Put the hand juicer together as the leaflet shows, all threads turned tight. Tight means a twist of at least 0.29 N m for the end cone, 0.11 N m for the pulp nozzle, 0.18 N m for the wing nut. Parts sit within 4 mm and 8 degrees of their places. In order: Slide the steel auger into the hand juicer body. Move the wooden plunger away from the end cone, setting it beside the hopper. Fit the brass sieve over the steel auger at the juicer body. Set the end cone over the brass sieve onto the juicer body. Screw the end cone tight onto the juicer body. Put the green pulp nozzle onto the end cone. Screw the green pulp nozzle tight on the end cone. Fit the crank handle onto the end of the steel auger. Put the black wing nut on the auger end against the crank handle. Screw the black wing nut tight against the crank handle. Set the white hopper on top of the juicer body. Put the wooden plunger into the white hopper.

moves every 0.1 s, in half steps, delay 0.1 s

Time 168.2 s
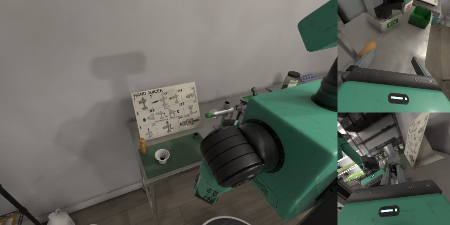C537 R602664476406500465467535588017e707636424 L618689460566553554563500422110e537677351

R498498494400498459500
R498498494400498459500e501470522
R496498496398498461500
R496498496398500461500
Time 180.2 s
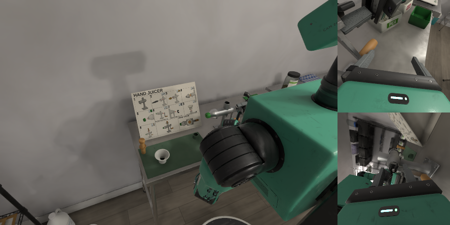C537 R602664476406500465483586547052e708631427 L617689460566553554563500422110e537677351

R500498496600500539500
R498498498600502539500
R498498496602502539500e489526487
R498498496602500539500
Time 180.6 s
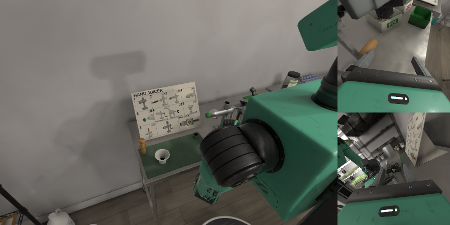C537 R602664476406500465466527590052e707636423 L617689460566553554563500422110e537677351

R500498498602500537460
R500498498600500537460
R500498498594500535465
R498498496563500525500
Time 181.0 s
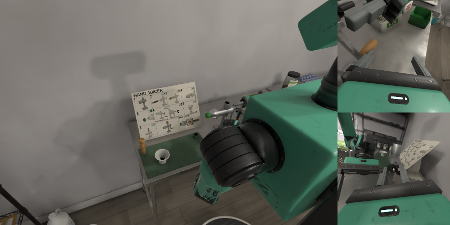C537 R602664476406500465469452582021e704642420 L618689460566553554563500422110e537677351

R498498496531500513500
hold
hold
R498498496486500495500e504492508
